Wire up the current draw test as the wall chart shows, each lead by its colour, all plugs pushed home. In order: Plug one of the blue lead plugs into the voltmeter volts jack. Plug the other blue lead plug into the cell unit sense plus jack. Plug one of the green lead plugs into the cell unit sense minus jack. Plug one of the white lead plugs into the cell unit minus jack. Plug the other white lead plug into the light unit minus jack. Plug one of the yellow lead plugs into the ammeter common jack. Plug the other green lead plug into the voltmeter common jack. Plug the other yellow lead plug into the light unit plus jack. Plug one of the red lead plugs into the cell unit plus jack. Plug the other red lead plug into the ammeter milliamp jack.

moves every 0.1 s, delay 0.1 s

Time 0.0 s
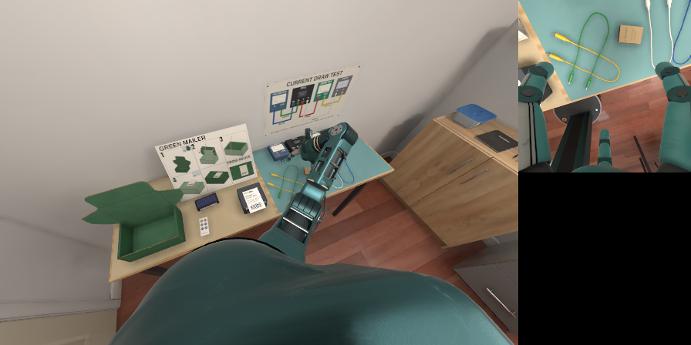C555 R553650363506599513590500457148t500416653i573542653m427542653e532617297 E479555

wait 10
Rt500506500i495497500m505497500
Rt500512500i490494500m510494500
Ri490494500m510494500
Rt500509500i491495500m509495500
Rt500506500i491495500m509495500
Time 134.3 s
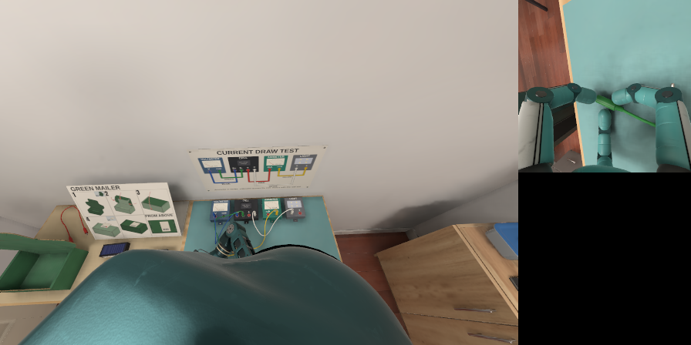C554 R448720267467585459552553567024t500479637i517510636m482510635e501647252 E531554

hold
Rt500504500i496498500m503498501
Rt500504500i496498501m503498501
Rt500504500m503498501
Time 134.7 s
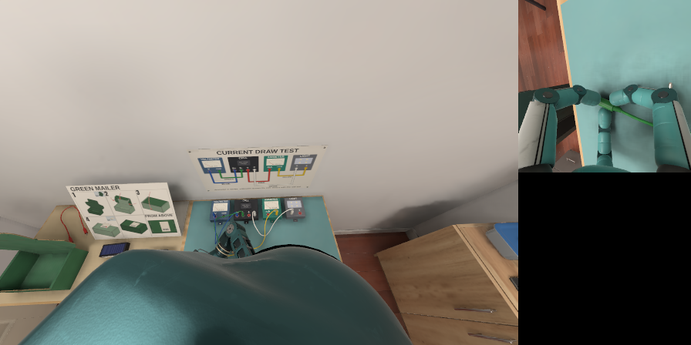C554 R448720267468585459553552567015t500486637i514508636m485508636e501647251 E531554

Rt500499500i496498500m499500500
Rt500502498i498499498m502499498
Rt500503497i496498496m504498497
R499507498
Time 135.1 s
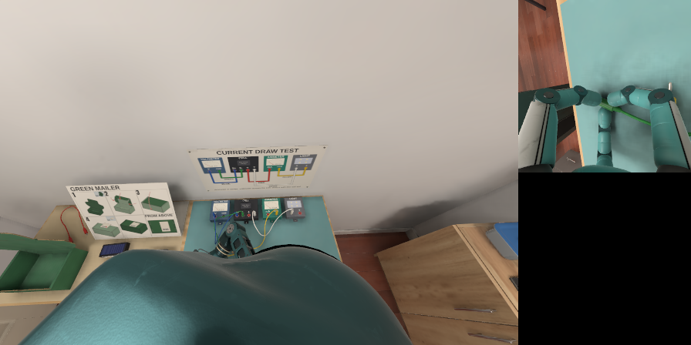C554 R448720267468585459553552567012t500487636i512507636m486508635e501647251 E531554

R499506498t500504498i496498497m505497497
R499503498i496497497m506497497
R499501498i495497497m507496497
R499499498t500504499m508496496
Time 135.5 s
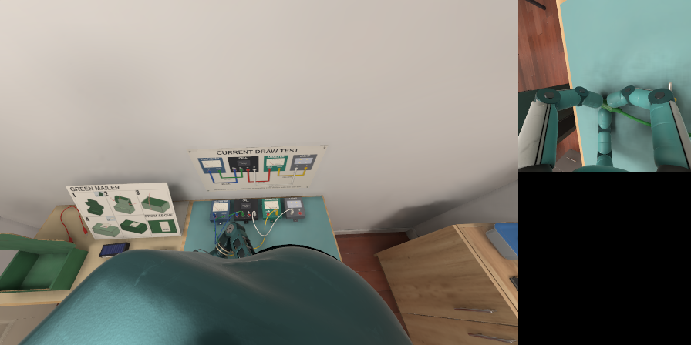C554 R448720267468585459553552567011t500488634i511506635m485508635e501647251 E531554

R500495498t500503498i494497496m509495495
R500492499t500503498i493496495m509495493
R500487500i492496494m510494493
R500484500i491495494m511494492
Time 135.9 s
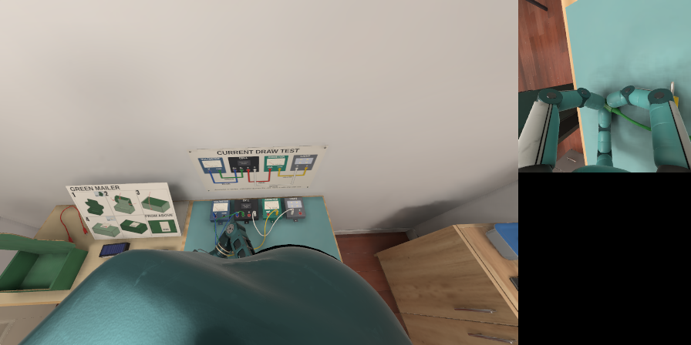C554 R449718266467585458553553567009t500491633i511506635m486508636e502648250 E531554

R500486500t500502500i490495493
R500493499i490495492m512494491
R500498500i489494491m513493490
Ri488494490m513493489
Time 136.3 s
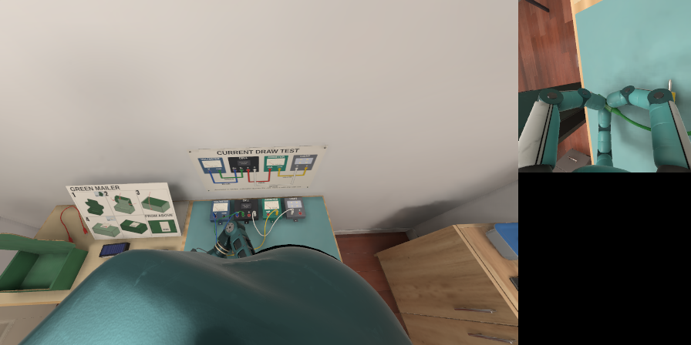C554 R448713266467585458552553567008t500492633i511506635m486508636e504648247 E531554

Ri488494490m513493489
Ri488494490m514493489
Ri488494490m514493489
R499492501i488495490m514493489
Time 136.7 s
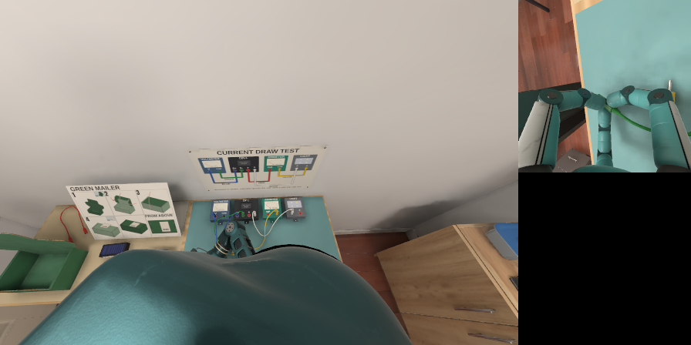C554 R448713266467585458552553567008t500492633i511506635m486508636e503648247 E531554

R498479502501501500500i488495490m514494489
R496465505505503498500i488495490m514494488
R494455507511505496500i488495490m514494488
R492447511518508495500t500501501i488495490m514494489
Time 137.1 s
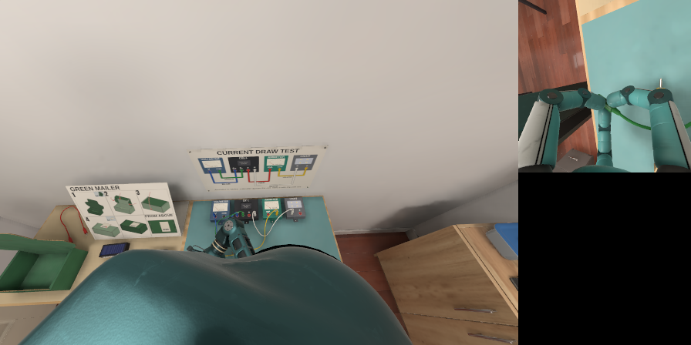C554 R447700268468589467557546568008t500492633i511506635m486508636e506648242 E531554

R491442517523510495500i488495490m514494488
R493443526525510493500i487495490m515494488
R498450536526508490500i487495490m515494488
R501464547525507487500i487495490m515494488
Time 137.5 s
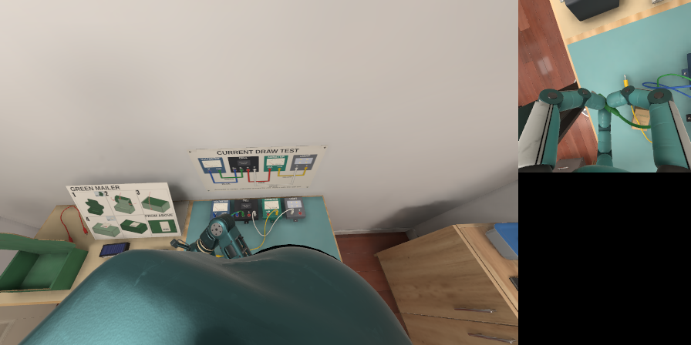C554 R445680278474597499568519571008t500492633i511506635m486508636e508648239 E531554

R503483557525508484500i487495490m515494488
R505497563524507483500i487496490m515494488
R508503565523505481500i487496490m515494488
R511504565520504479500i487496490m515494488
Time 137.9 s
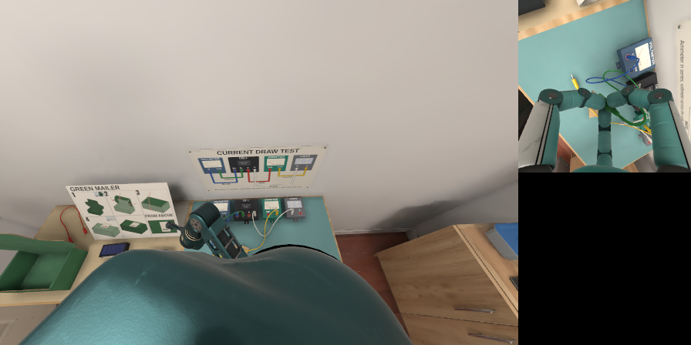C554 R447673302498594534574479564008t500492633i511506635m486508636e500647249 E531554

R513503563517504476500i487496490m515495488
R512510556514503476500t500501501i487496490m515495488
R507526544510502480500i487496490m515495488
R504540529506501486500i487496490m516495488
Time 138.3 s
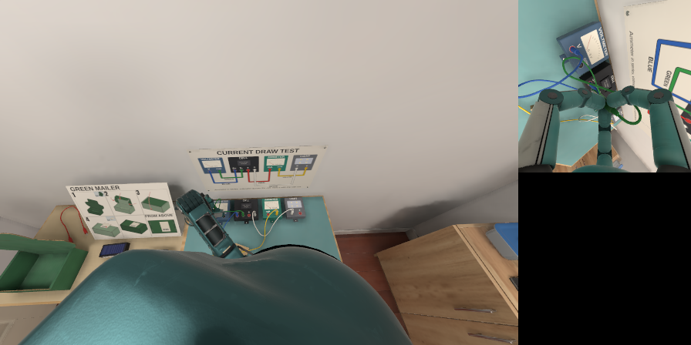C554 R453676328529580553564443551008t500492634i511506635m486508636e490644260 E531554

R503545515503500492500i487496490m516495488
R503543505501499496500i487496489m516495487
R504539499i487496490m516495488
R504533497500499500500t500506496i488493491m514492490
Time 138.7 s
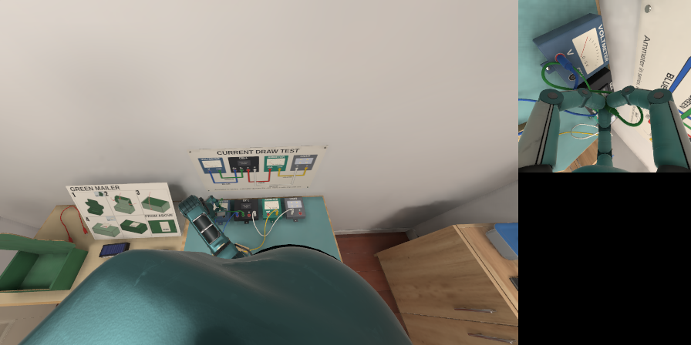C554 R454693334538574555558434548008t500492634i511506635m486508636e487643262 E531554

R503527497
R502519498
hold
hold
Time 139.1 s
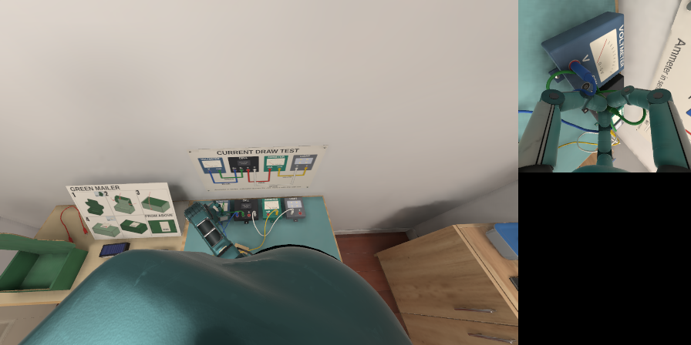C554 R455703333538574556557434548006t500495631i511506636m486508637e488643261 E531554

Rt500503500
hold
hold
R500501500
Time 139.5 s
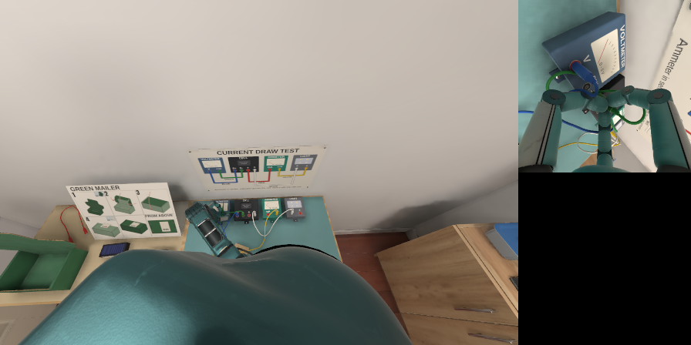C554 R455703333538574556558434549005t500495631i511506636m486508637e488644261 E531554

hold
hold
hold
hold
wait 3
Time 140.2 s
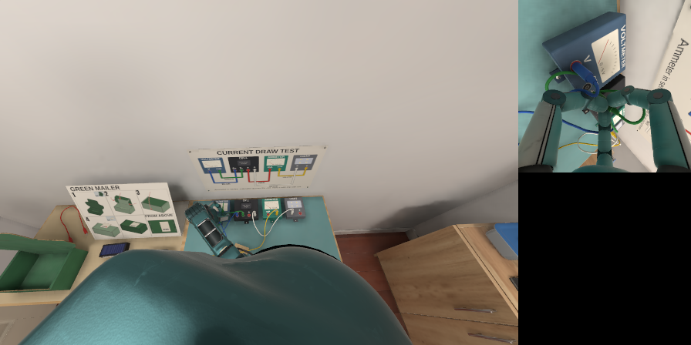C554 R455703333538574556558434549005t500496631i511506636m486508637e488644261 E531554

hold
hold
hold
Ri487492490m515492489
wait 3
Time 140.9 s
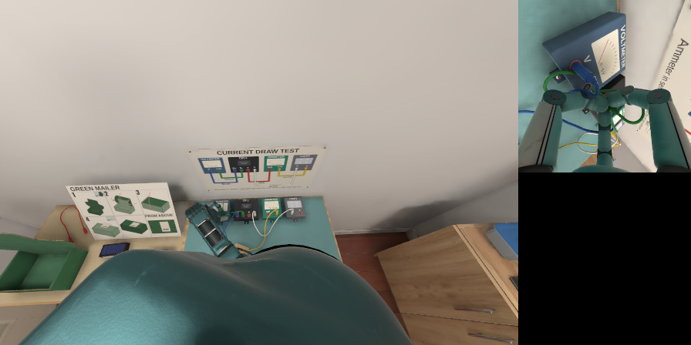C554 R455703333538574556558434549005t500496631i510506636m487508637e488644261 E531554

hold
hold
Rt500503499
hold
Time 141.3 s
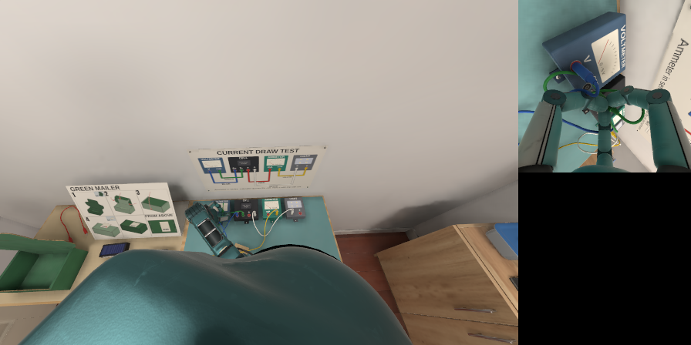C554 R455703333538574556558434549004t500496631i510506636m487508638e488644261 E531554

R500499500
R500495500
R500490500
R500485500
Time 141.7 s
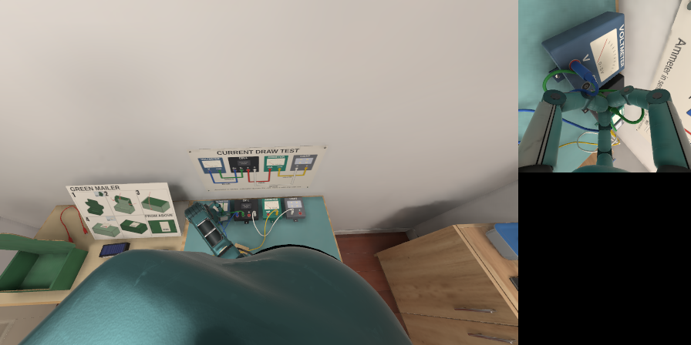C554 R456702333538574556557434549005t500496631i510506637m487508638e488644261 E531554

R500483500
R500482500
R500484500
R500490500
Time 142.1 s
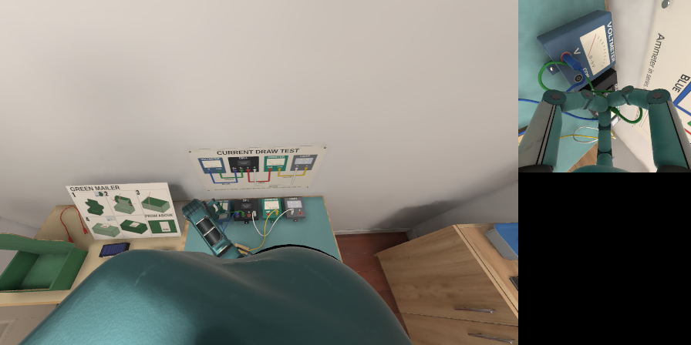C554 R456695333538574556558434549005t500496631i510506637m487508638e489644260 E531554

hold
hold
hold
hold
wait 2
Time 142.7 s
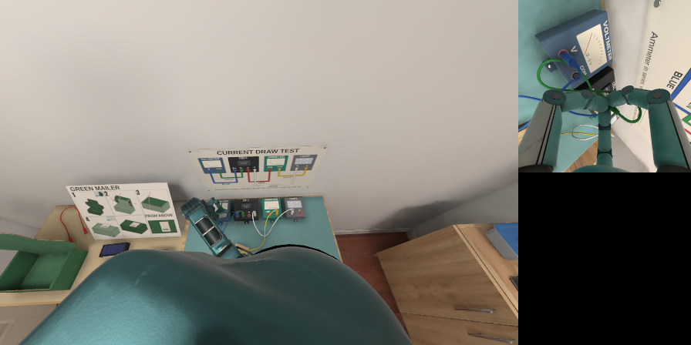C554 R456693333538574556557434549005t500496631i511506637m487508638e488644261 E531554

hold
hold
hold
hold
hold
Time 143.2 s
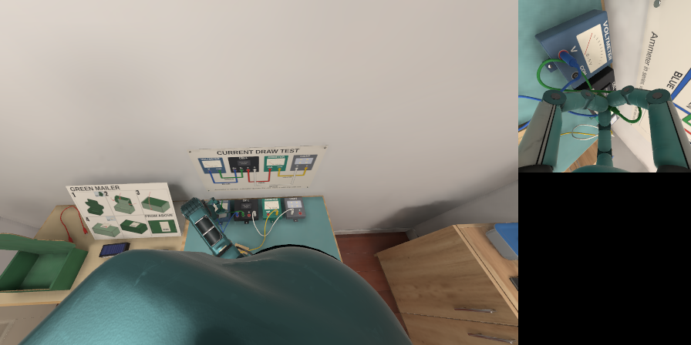C554 R455693333538574556557434549005t500496631i511506637m487508638e488644261 E531554

hold
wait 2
Ri486492488
hold
hold
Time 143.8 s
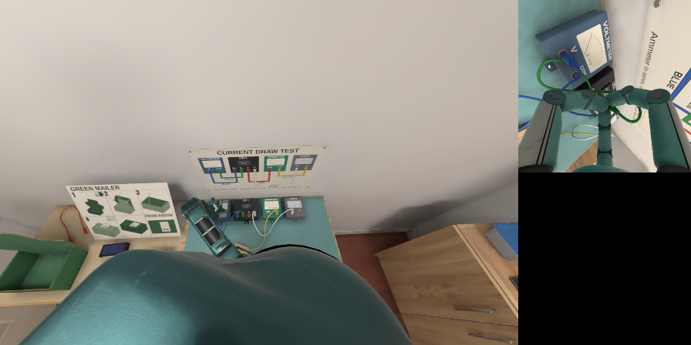C554 R455693333538574556557434549004t500496631i511506637m487507638e488644261 E531554

R501491499503500501500
R501477498507499502500
R503466497510499503500
R504459496511500503500
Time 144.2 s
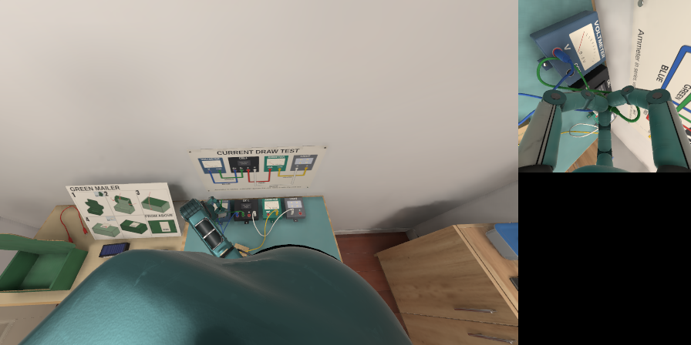C554 R456687332536571561558432545004t500496631i511506637m487507638e490644258 E531554

R506457496511500503500
R507456496511500503500
R508457498510501503500
R509456500510502503500
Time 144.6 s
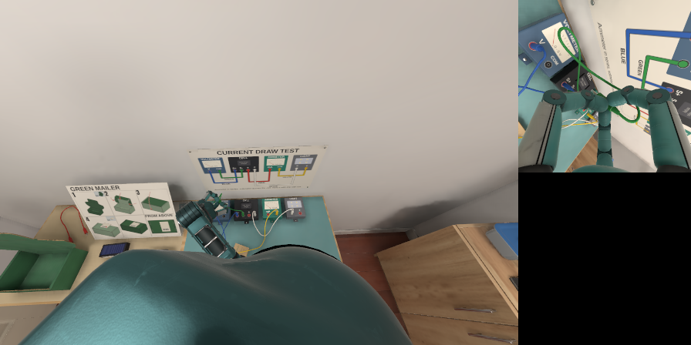C554 R458669331532563571562429534005t500496631i511506637m487507638e493646254 E531554

R510456501511503503500
R510457502511503503500
R506475504
R497502506500500500500
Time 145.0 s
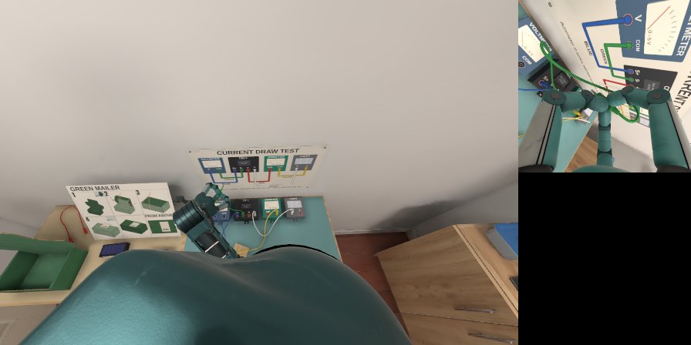C554 R462651332532553579566429522005t500496631i511506637m487508638e494646253 E531554

R491525506495498498500
R489537503492498497500
R490543500491498496500
R491544498491498496500
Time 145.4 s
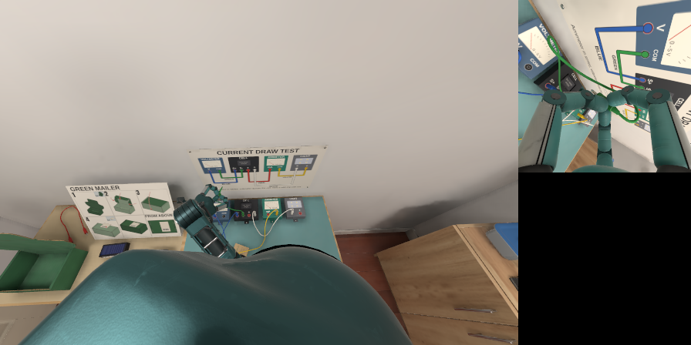C554 R459662333532558575564428529005t500496631i511506637m487508638e493646254 E531554

R493544497490499497500
R494544497490499498500
R496543498490499498500
R497542499491499497500
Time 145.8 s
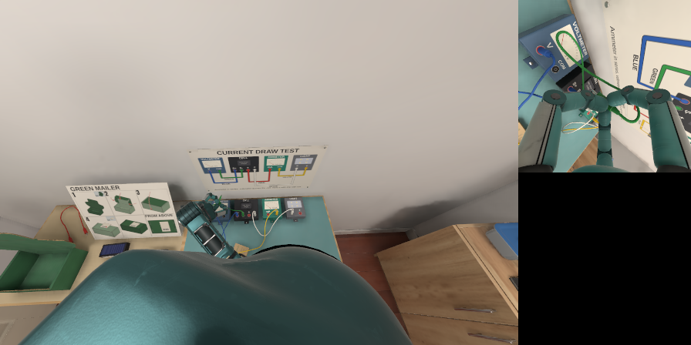C554 R456681332534566567560430539005t500496631i511506637m487508638e492646255 E531554

R498539499491500497500
R499534498491501498500
R499528499492501499500
R498523500494500499500
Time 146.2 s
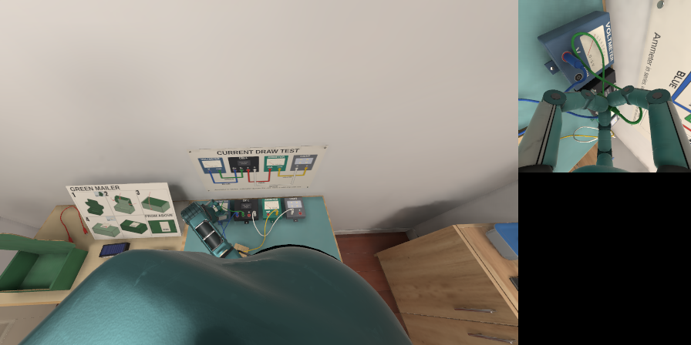C554 R455698331538573556557433548005t500496631i511506637m487508638e489644259 E531554

R498514501496500500500
R499506500
hold
hold
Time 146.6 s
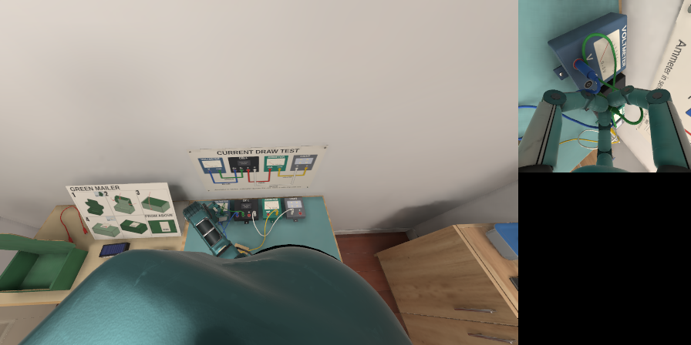C554 R455702331538575554557435550005t500496631i511506637m487508638e488643261 E531554

hold
hold
R498505500500500499500
R496510500501500498500
R498509501
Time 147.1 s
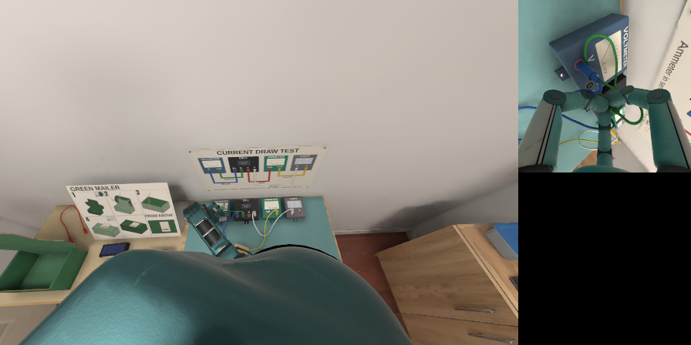C554 R454703331539575554557435550005t500496631i511506637m487508638e487643261 E531554

R502506501
R505504502
R506505501
R504504501
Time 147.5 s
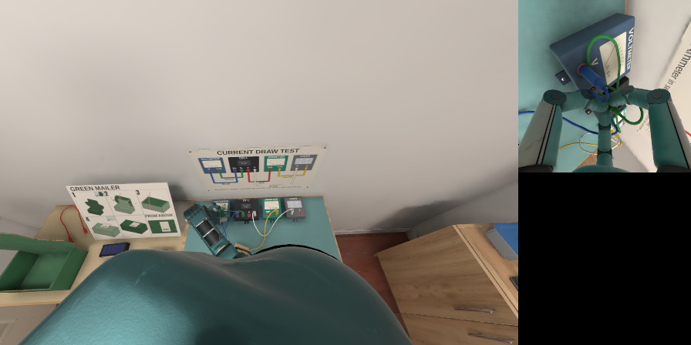C554 R455705332539574555556434550005t500496631i511506637m487508638e487643262 E531554

R501503500
R500502500
hold
hold
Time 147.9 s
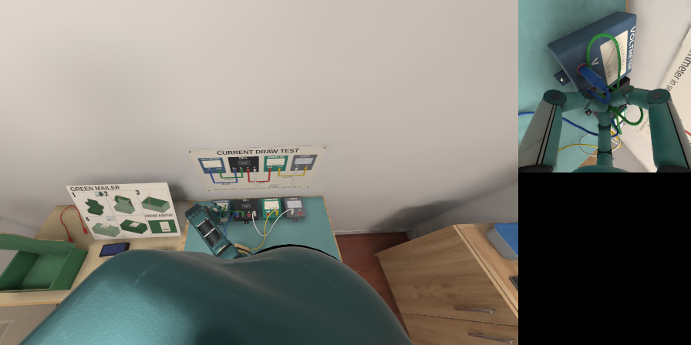C554 R455706332539574555556434550005t500496631i511506637m487508638e487643262 E531554

R500502499t500505497i483490485m518490484
R498504498t500506497i482490485m519489484
R498505498
R498506498500500500500i482490484
R498507498
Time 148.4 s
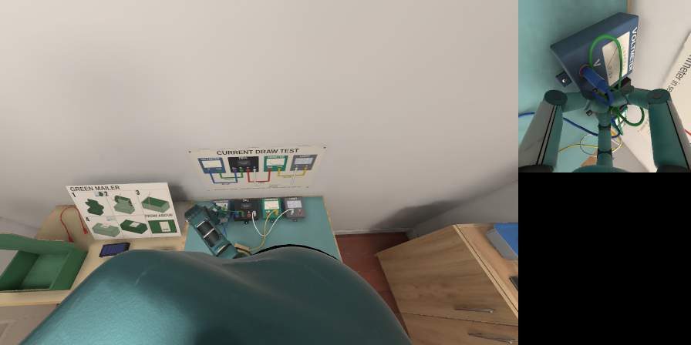C554 R455707332539574555556433549004t500497630i511506637m487508638e487643262 E531554

R499508499
R499505500
hold
hold
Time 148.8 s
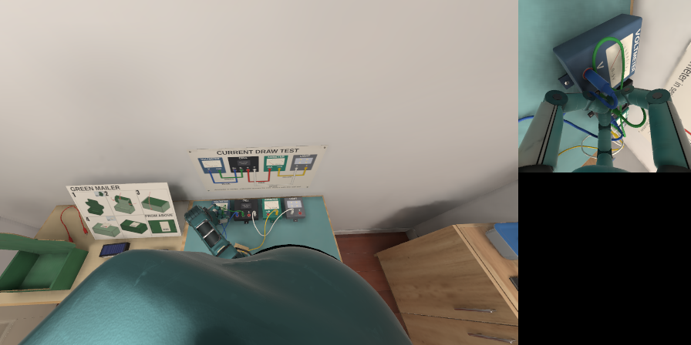C554 R455708332539574555556433549004t500498630i511506637m487508638e486643262 E531554

hold
hold
R500502500t500502500i483490486m518490485
R501500501498500501500t500495503i491495492m510494491
R501499501492500504500t500487506i501501498m501499497
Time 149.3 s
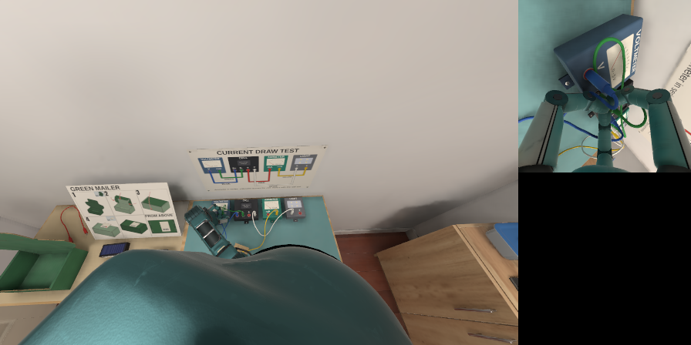C554 R455708332539574555556433549003t500498630i511506637m487508638e487643262 E531554

R502499502486499508500t500484506i504503499m498501498
R503498503483499510500t500486505i505503500m497502499
R503498503482499510500t500490503i505503500
R503498502481499510500m498501500
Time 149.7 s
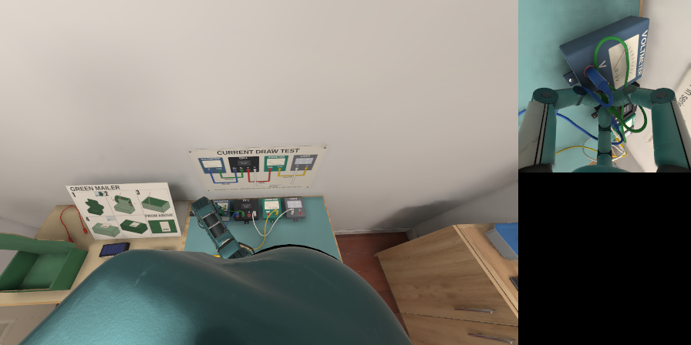C554 R455708332531585542561448560016t500484636i514508636m486508636e488642266 E531554

R503499502483499509500t500504500i497499500m502499500
R502499502489499506500t500507499m504498500
hold
Rt500505499i496497500m504497500
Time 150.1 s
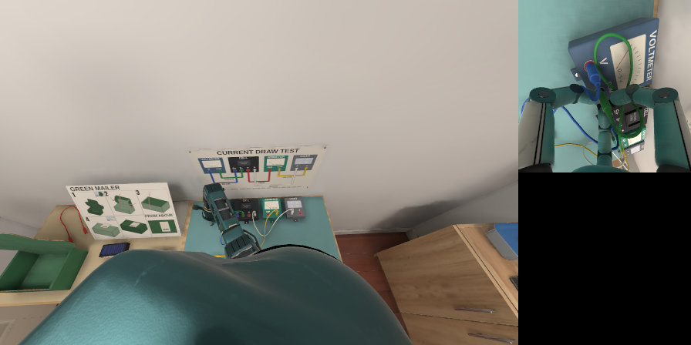C554 R456708332520596522565470570017t500483637i515508636m486508636e488639274 E531554

Rt500504500i496497500m504497500
Rt500504500i496497500m505497500
R500500500t500503498i496497497m505497497
Rt500511492i486492488m515492488
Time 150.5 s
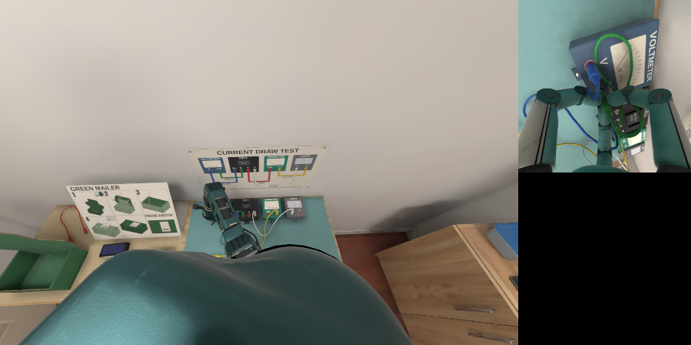C554 R456708332519596522565471570010t500487637i511507638m489507638e488639275 E531554

Rt500518486i478487479m522487478
Rt500520484i476486476m524486475
R501500501i477487477m524486476
R502504502
